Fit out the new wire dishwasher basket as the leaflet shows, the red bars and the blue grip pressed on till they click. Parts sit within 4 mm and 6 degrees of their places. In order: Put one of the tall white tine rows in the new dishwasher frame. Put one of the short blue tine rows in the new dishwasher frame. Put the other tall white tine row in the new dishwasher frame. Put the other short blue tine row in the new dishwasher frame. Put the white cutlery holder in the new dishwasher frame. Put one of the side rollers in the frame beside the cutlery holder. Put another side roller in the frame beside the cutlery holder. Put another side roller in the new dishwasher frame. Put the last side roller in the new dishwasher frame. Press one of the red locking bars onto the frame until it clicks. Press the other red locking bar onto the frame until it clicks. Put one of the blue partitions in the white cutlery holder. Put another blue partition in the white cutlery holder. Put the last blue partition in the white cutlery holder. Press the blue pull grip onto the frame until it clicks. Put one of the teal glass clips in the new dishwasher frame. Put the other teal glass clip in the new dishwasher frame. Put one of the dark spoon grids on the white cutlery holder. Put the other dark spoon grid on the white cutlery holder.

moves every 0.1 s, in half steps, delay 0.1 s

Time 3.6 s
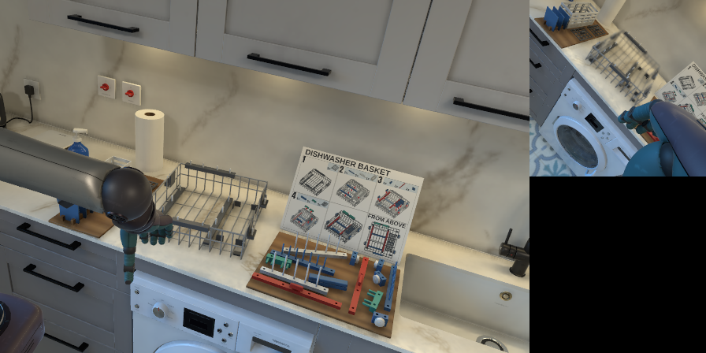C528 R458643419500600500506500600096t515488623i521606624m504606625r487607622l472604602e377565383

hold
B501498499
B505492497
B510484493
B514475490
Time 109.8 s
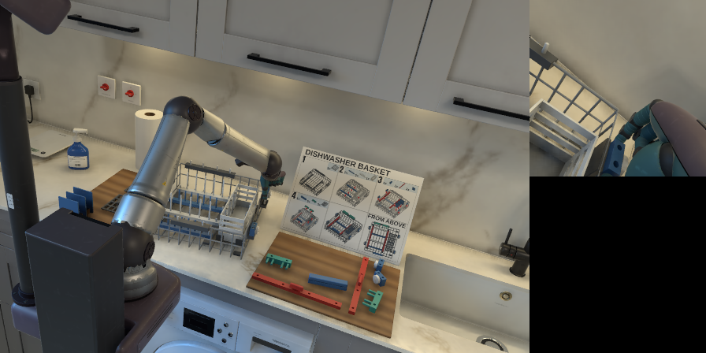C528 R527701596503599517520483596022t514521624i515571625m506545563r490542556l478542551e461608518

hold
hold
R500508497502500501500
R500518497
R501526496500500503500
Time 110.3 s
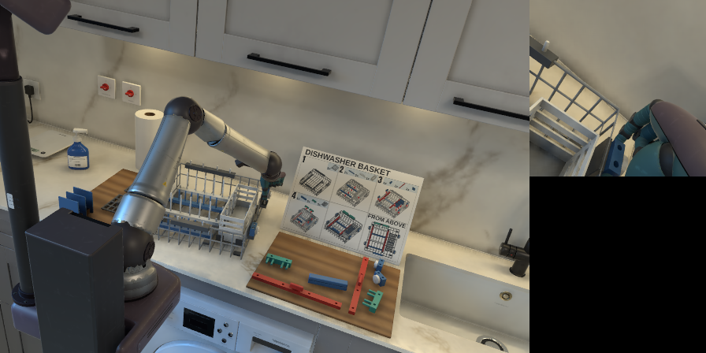C528 R527702596503599517520483596022t514521624i515571625m506545563r490542556l478542551e462609518

R500526497500500503500
R500518497
R500510497502500501500
hold
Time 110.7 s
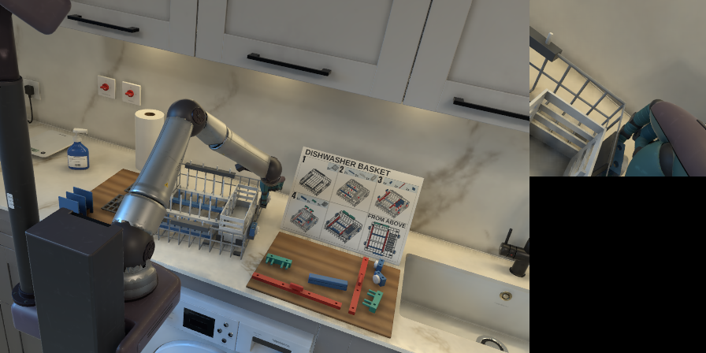C528 R527706596502599517521483596022t514521624i515571625m506545563r490542556l478542551e463610519

hold
hold
Rt501511498i502490498r500501500
Rt500504500i501497500
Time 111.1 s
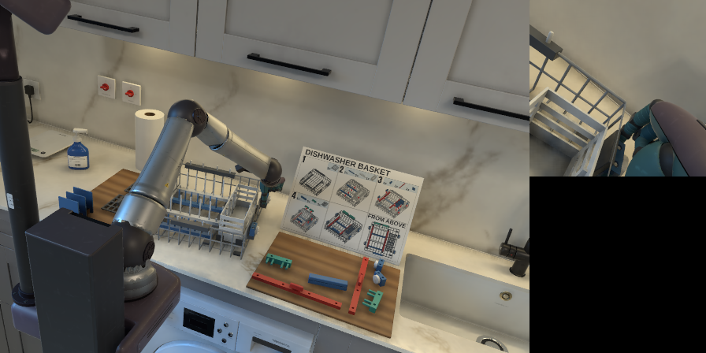C528 R527706596502598518521483596022t514521624i515571625m506545563r490542556l478542551e464610519

Rt500499500i500501500r500499500
Rt500497500i499503500r500499500
Rt500495500i499505500
Rt501494500i500506500m500499505r500499504l500498504
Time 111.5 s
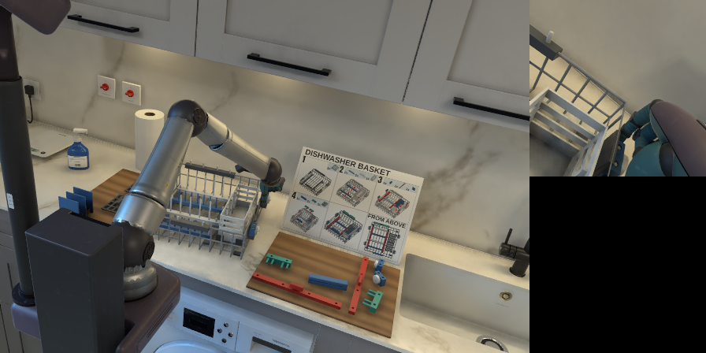C528 R527707596502598517521483596027t514518624i514575625m506545563r490542556l478542551e464610519

Rt501496500m500498507l500499503
Ri501502500m500498507r500499507l501498505
R500494497m500500506l501499503
R500470497m500501504r500500504
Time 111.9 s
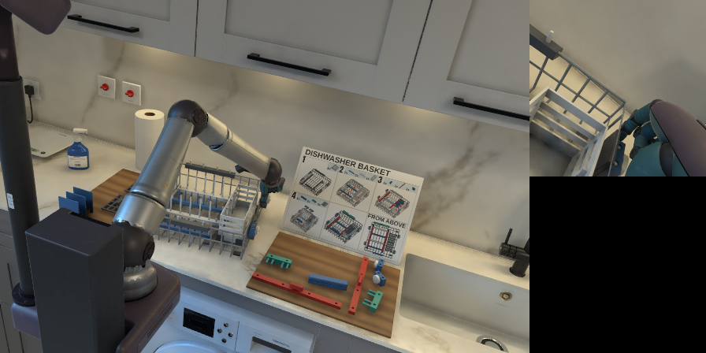C528 R527706596502598517521483596032t515514624i515579625m506542571r490540563l479539556e464610519

R501442496m500501503r500500502l500500502
R512408484498496499500r500500502e485468477
R528390466498490499500l500500502e493464470
R552406436496482499500
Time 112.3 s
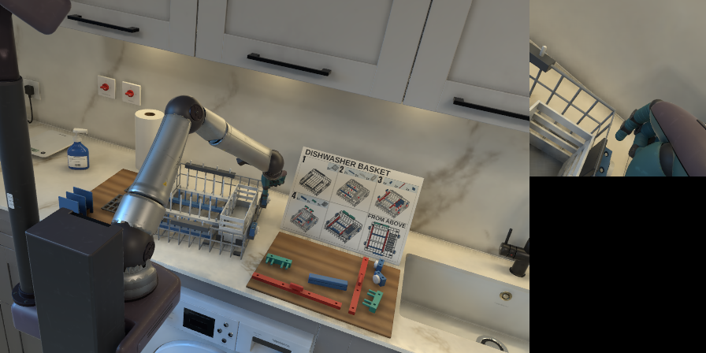C528 R529695594502599517519483597032t515514624i515579625m506543574r490540565l478539558e462606515

R574434410494476498500l501500501
R589468392491470498500l501500501
R595486384491468498500
R598496381491466498500e587522477
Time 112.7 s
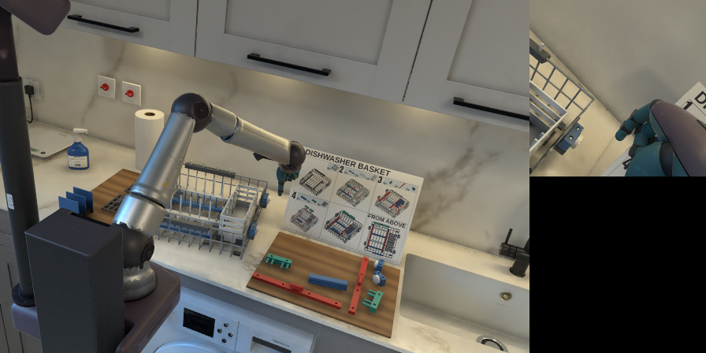C528 R541687579501599513504487599032t515514624i515579625m506543574r490540566l479539559e471603510

R598498381492466497500e588528478
R598498381490466497500e591536478
R598498381490466497500e596542471
R598500381490468500500e599550466
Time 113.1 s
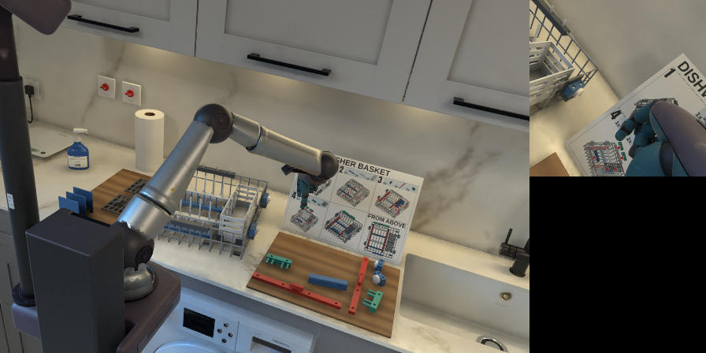C528 R557686559501600508485492598032t515514624i515579625m506543574r490540566l479539559e485608506

R598502381490468500500
R595510384490468500500
R589526389490468500500
R572562409493474500500
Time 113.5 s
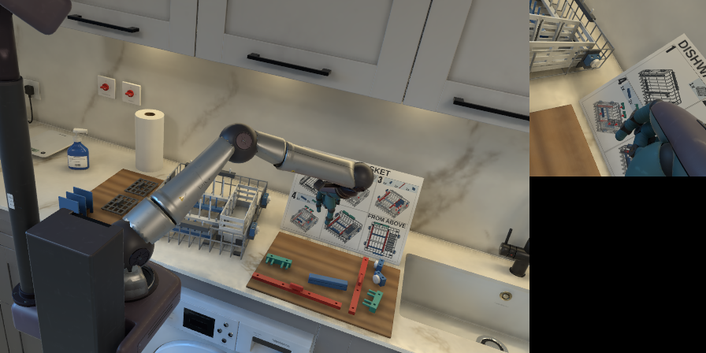C528 R573688541500600503467497594032t515514624i515579625m506543574r490540566l479539559e502618499

R551594434496482499500
R527606463497490500500e542572494
R510596483
R500564493
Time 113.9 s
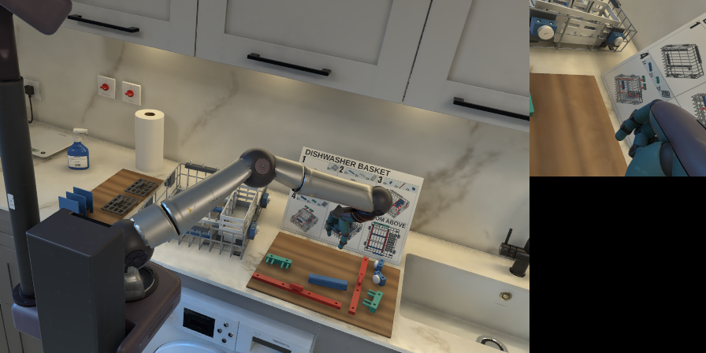C528 R580703532499600500459499591032t515514624i515579625m506543574r490540566l479539559e511630496

R497532498
hold
hold
hold
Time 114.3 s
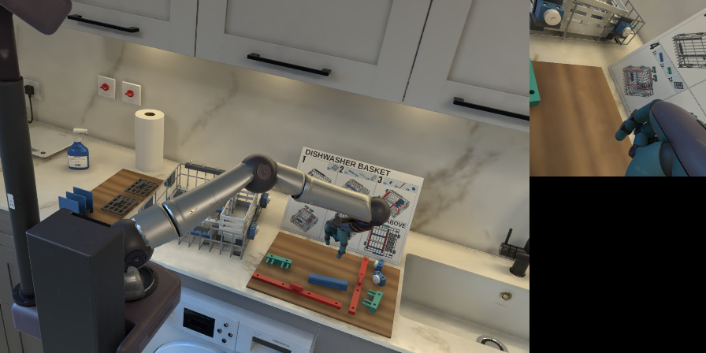C528 R580708532499600500459500591032t515514624i515579625m506543574r490540566l479539559e512632496

hold
hold
hold
R496498499
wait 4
B500496500
B500485500
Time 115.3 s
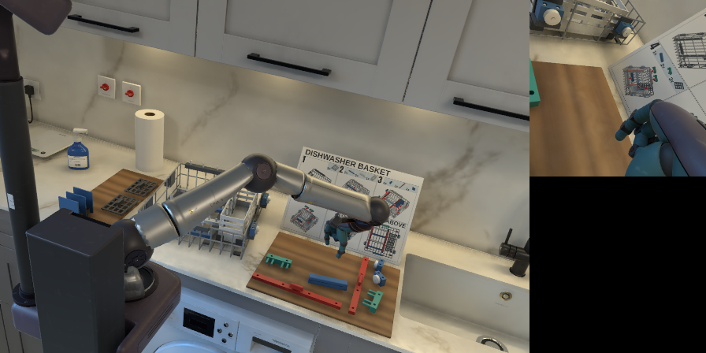C528 R580707532499600500459500591032t515514624i515579625m506543574r490540566l479539559e512632496

B499470500
B499456501
B498446501
B498441501
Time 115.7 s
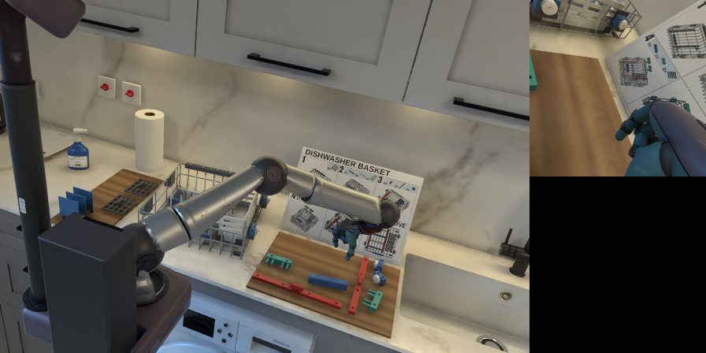C528 R595707526499600500459500591032t515514624i515579625m506543574r490540566l479539559e527632491

B498442500
B499448500
B499459500
B499474500
